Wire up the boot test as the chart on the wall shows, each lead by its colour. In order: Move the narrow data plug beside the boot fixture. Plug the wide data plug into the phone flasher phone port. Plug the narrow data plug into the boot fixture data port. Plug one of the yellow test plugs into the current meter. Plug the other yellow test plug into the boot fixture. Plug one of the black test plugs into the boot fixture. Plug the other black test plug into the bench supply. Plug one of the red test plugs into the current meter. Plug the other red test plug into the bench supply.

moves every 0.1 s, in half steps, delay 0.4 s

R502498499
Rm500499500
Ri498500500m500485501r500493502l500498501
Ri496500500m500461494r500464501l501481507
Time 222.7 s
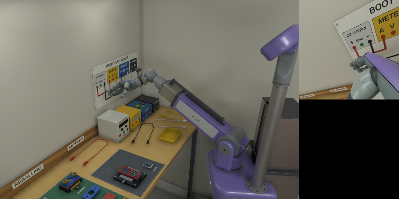C524 R451636571443546432426508567093t515490622i521603619m504605623r487605619l472601598e520625574

Ri495500500m501442477r501442485l504457503
Rm502448465r503438464l509439482
Rm502469470r504459461l509450468
Ri499500500m501488483r503482471l507473470
Rm501496493l503492483
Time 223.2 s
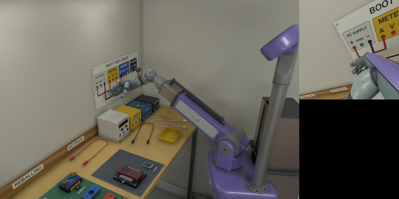C524 R451636571443546432426508567081t515490622i518603619m504568618r487572621l473583605e520625574

Rl502498494
R500496500
R500488500r500500498l501500498e500488500
R500476500e500476500
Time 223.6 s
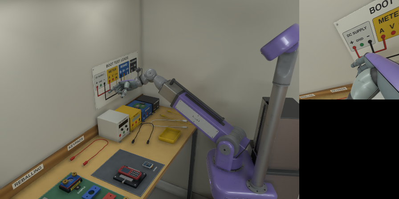C524 R451636571443546432426508567065t515490622i516603619m506537588r491532581l481533574e520625574

R503466501e500466500
R503456501e500458500
R502448499e500450500
R500440500e498442501
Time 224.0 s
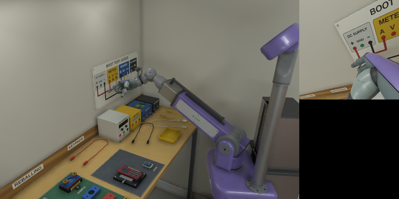C524 R451633571443546432426508567065t515490622i516603619m506536587r491531579l482533571e520622574

R500442500e498444501
R503450501e500452500
R502456499e500458500
R502454499e500456500
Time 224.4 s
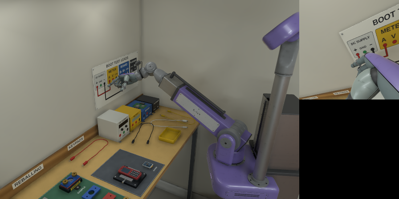C524 R451623571443546432426508567065t515490622i516603619m506536587r491531578l482533570e520612574

R500454500e497456499
R501458502e500458500
R502462499e500464500
R502462499e500464500
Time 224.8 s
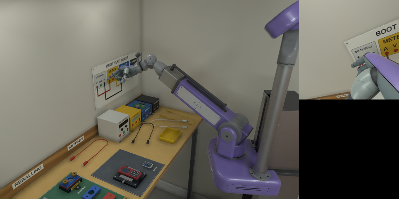C524 R451613571443546432426508567065t515490622i516603619m506536587r491531578l482533570e520602574

R502456499e500458500
R501454502e500454500
R501456502e500456500
R502460499e500462500
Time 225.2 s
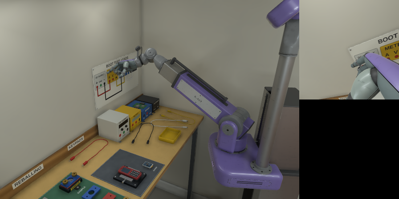C524 R451604571443546432426508567065t515490622i516603619m506536587r491531578l482533570e520593574

R502460499e500460500
R502456499e500458500
R500458500e498460501
R500468500e500466500
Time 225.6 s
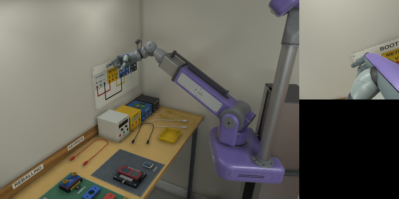C524 R451595571443546432426508567065t515490622i516603619m506536587r491531578l482533570e520584574

R502478499
hold
hold
hold
